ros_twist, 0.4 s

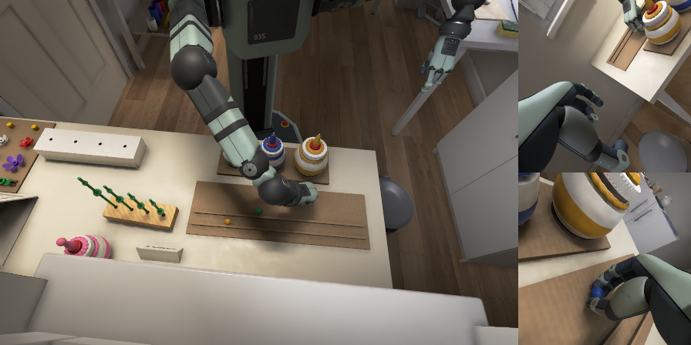R 572 -28 772, 0 1 -100, -11 99 1, 10, tips 13 27 104, 20 50 105, 4 49 104, -9 34 50. L 391 352 961, 0 0 -100, -86 50 0, 38, tips 13 -5 95, 13 -74 96, 5 -37 62, -8 -34 55. Base. Camera 817 -226 1478, -45 14 -88, 25 97 2

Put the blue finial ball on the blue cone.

right_twist: {linear: {x: -0.096, y: -0.029, z: 0.175}, angular: {x: 0.00, y: 0.00, z: 0.00}}
right_gripper: {position: 0.000}
right_thumb: {thumb_x: 0.000, thumb_y: 0.000, thumb_z: 0.000}
right_index: {index_x: 0.000, index_y: -0.004, index_z: 0.000}
right_middle: {middle_x: 0.000, middle_y: 0.000, middle_z: 0.000}
right_ring: {ring_x: 0.000, ring_y: 0.003, ring_z: -0.004}
left_twist: {linear: {x: 0.000, y: 0.000, z: 0.000}, angular: {x: 0.00, y: 0.00, z: 0.00}}
left_gripper: {position: 0.038}
left_thumb: {thumb_x: 0.000, thumb_y: 0.000, thumb_z: 0.000}
left_index: {index_x: 0.000, index_y: 0.000, index_z: 0.000}
left_middle: {middle_x: 0.000, middle_y: 0.000, middle_z: 0.000}
left_ring: {ring_x: 0.000, ring_y: 0.000, ring_z: 0.000}
cmd_vel: {linear: {x: 0.000, y: 0.000}, angular: {z: 0.000}}
